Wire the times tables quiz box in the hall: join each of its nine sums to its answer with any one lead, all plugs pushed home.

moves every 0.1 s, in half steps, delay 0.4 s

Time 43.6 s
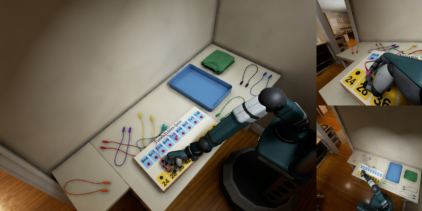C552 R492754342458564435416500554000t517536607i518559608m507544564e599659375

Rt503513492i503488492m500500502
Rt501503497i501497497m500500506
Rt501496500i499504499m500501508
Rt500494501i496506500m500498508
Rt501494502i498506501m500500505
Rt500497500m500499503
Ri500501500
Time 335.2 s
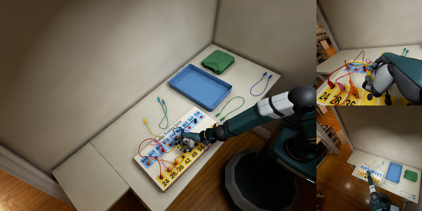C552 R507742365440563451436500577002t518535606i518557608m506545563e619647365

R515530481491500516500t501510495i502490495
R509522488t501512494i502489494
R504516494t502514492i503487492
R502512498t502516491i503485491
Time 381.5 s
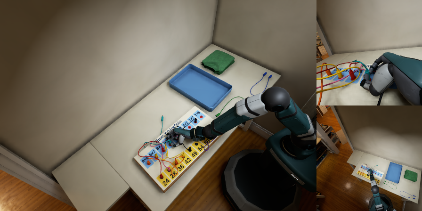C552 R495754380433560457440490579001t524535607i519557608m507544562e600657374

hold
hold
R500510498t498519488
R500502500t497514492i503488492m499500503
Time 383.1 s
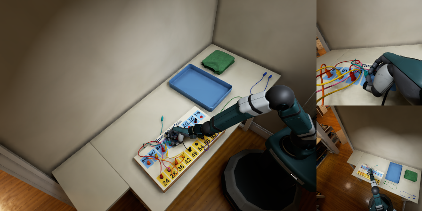C552 R495752380439565455440500580000t516535606i519557607m506544570e604654374

Rt504519488i504482488m500500497
hold
Ri504483488
Rt504513492i503488492m500500502
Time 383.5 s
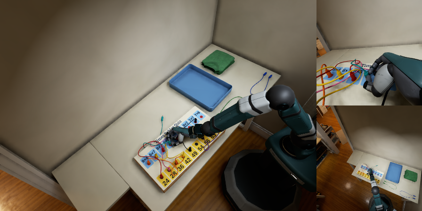C552 R495752380439565455440500580000t516536607i518557608m507543566e604654374

Rt503503498i501498497m500500506
R496496496t502495499i499505499m500498508
Rt502494500i499507500m500500505
R494496496496502506500t501493501i499507501
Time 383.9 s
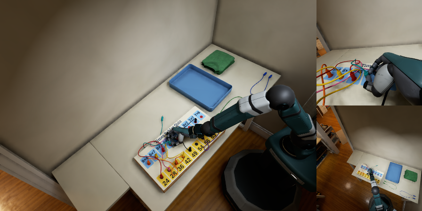C552 R495752380439565454440500580000t516536607i518557608m507543564e604654374

R494500496492504510500t500503501i500496501m500502503
R494500496491504512500i501495500
R494500496494504510500
R496500496496502506500t500502499i500499499
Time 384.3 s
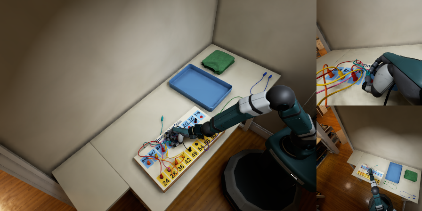C552 R495751379438564454440500580006t518532606i518562607m507542571e604654373

Rt501504496i501493496m500500499
Rt501511493i502487493m500500497
R498500498t502516490i503483490
Ri503485491m500500497
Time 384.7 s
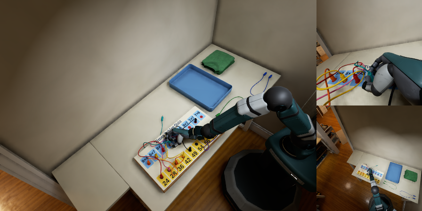C552 R493751378433557453443500582002t517535607i518560608m507544574e602655373

Rt502516491i503485491m500500497
Rm500500497
Ri503484491m500500497
Rt503515492m500500497
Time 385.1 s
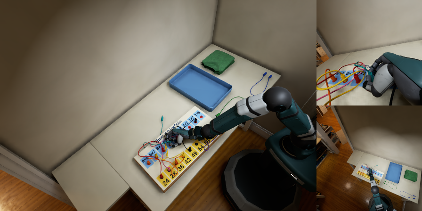C552 R493751378432556452442500582000t517536605i519557607m507544571e602656373

hold
R500500500498500502500m500500497
R502500500496502504500
R502502502496502506500
R504504502494504508500i504484490m500501498
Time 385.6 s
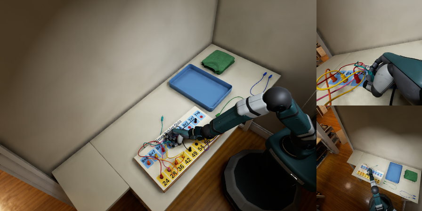C552 R493751378432556452443500582000t517537605i518557607m507544567e602656373

R504510502494504508500
R504516500
R504522498t502516491i504483490
R502526498
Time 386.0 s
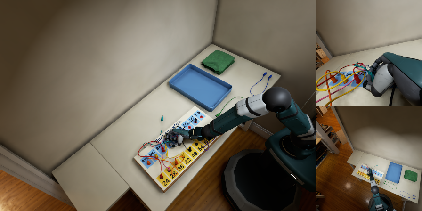C552 R493751378430553452444500583000t517537605i518557607m507544564e601656373

R502528498
R502524498
R504522498
hold
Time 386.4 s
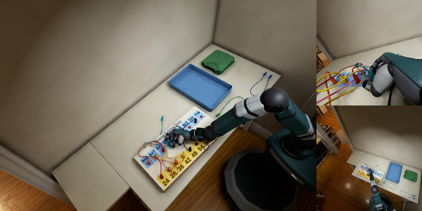C552 R494752378427549452445500583000t519537605i519557607m507545562e600658374

hold
hold
R502508498t500514493i503486492m500500501
R500500500t499504498i501496497m500499505
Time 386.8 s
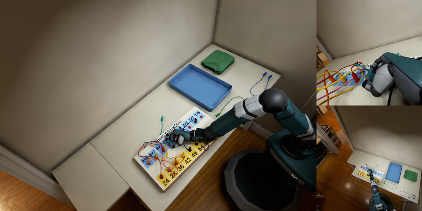C552 R494753378427549452445499583000t519536605i519557607m507545562e599658374

R500498500t498493502i499509500m500498508
R500496500t498489502i498514500m499500506
R506492502t498488502i498515500m499500507
R512484507500502500500t499491501i499508500
R521466513t500496499i500502500
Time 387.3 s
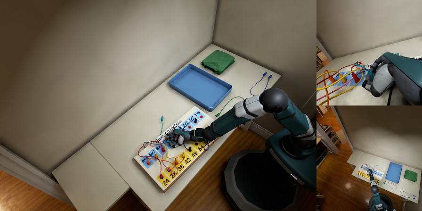C552 R494753378428550452445500583000t519536605i519557607m507544564e599658374

R525448515500504500500t500499499
R517422513502502498500
R506410508510498494500
R493418516527490485500
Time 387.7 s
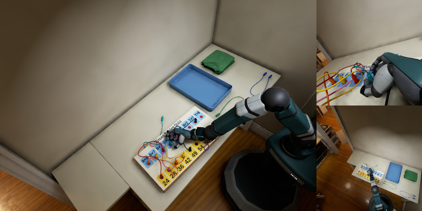C552 R495751379427550453445500584019t517524607i517572607m506543573e601656374

R487438529541484478500
R482464547545482474500
R477486561545482472500
R473504571545480472500
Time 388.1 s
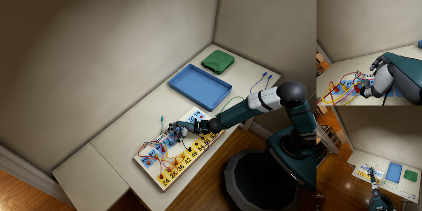C552 R498736382428552455446499584020t517523606i517571607m506544574e614648373

R472516579543480474500
R472526583539480474500
R470530583537478472500
R470534583537474472500
